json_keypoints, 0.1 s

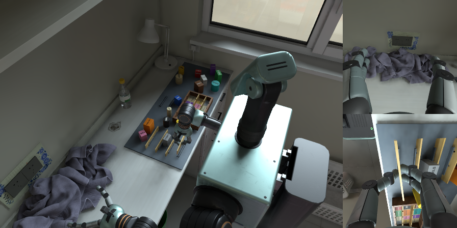R 361 -289 94, 9 0 -100, 99 4 9, 0, tips 0 -9 145, 12 7 146, -12 9 146. L 481 248 316, 98 0 -19, 0 -100 0, 126, tips 0 75 145, 12 -74 147, -12 -74 147. Base. Camera 47 453 1210, 30 -60 -74, -90 -43 -1
{"right": {"points": [350.2, -290.0, 213.3, 351.5, -289.8, 92.9, 371.4, -289.1, 94.8], "thumb": [0.0, -8.8, 144.6], "index": [11.5, 6.9, 146.0], "middle": [-11.5, 8.6, 145.9]}, "left": {"points": [363.3, 248.1, 338.8, 480.9, 174.7, 316.0, 481.3, 320.8, 315.6], "thumb": [0.0, 75.1, 145.4], "index": [11.5, -74.1, 146.5], "middle": [-11.5, -74.1, 146.5]}, "base": [0.0, 0.0, 0.000]}

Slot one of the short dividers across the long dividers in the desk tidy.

{"right": {"points": [356.9, -321.9, 241.7, 357.4, -321.5, 121.2, 376.8, -315.6, 123.1], "thumb": [0.0, 21.0, 125.2], "index": [11.5, -14.8, 133.4], "middle": [-11.5, -15.8, 133.2]}, "left": {"points": [363.3, 248.1, 338.8, 480.9, 174.6, 316.0, 481.3, 320.7, 315.5]}}
